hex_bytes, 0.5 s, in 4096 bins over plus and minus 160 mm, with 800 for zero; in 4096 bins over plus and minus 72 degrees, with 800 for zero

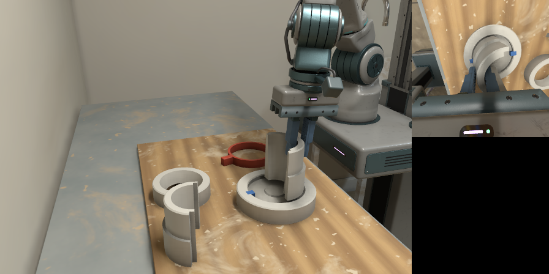R 163 296 623, -8 100 -2, -97 -9 -24, 16. Base. Camera 416, -1 39 92, 100 3 0

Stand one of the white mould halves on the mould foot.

8037EB88D800800800FFF800800800
